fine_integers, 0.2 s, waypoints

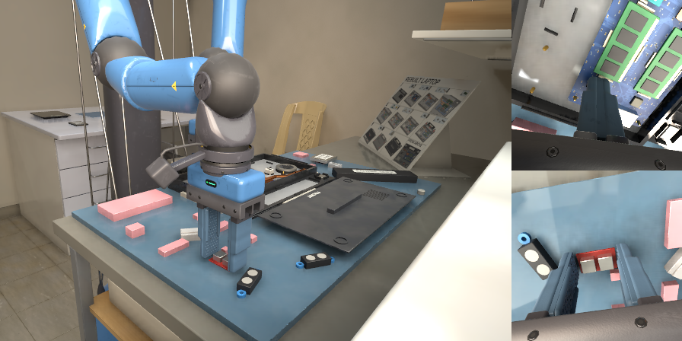R 582 -280 27, 0 0 -100, -100 -4 0, 42. L 377 -111 42, 0 0 -100, 96 27 0, 0. Base. Camera 879 -573 277, -62 73 -30, 75 66 5
58180,-27970,2665,-22704,21710,19,4177,37675,-11101,4170,18976,25024,16,0,0,0,0

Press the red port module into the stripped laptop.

58205,-27990,2609,-22706,21711,27,4178,37696,-11109,4539,18981,25028,15,18,-5,10,1
